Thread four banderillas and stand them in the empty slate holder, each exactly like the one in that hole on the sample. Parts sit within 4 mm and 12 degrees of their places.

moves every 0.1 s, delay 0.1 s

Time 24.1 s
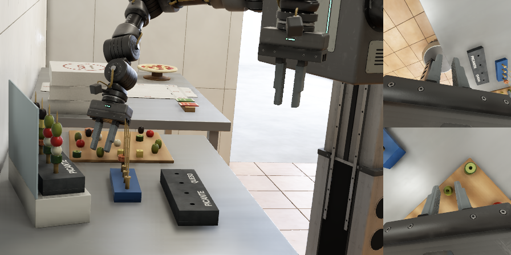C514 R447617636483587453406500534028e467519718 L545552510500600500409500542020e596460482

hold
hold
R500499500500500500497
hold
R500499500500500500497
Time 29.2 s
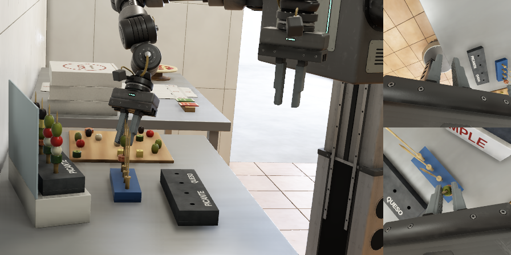C514 R466602598483587453406500534018e456513684 L546552510500600500409500542020e596459482

R500510500
hold
R501500500
hold
hold
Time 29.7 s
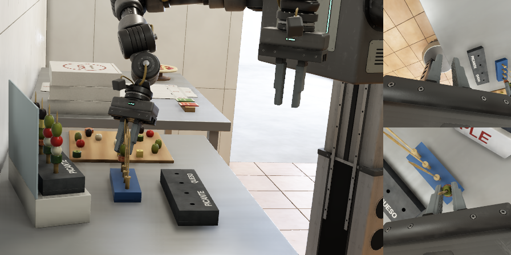C514 R466606598483587453406500534018e457517684 L546552510500600500409500542020e596459482

hold
R500500500500500500513
hold
hold
hold
R501497504
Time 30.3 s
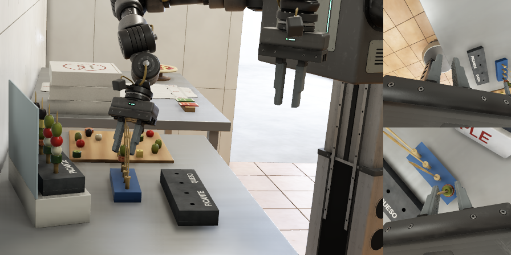C514 R466606598483587453406500534031e457517684 L546552510500600500409500542020e596459482

R503493510
R505488519
R507485529500499500500
R504488539500497500497
R498496548500494500500
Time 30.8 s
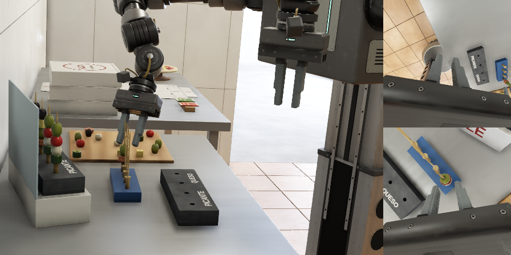C514 R468601606483586453406500533031e457515690 L546552510500600500409500542020e596459482

R491505553500491499500
R487510556500489499500e524499563
R487514554500489500500e525500554
R488516549500490500500e523500544
R491517539500491500500
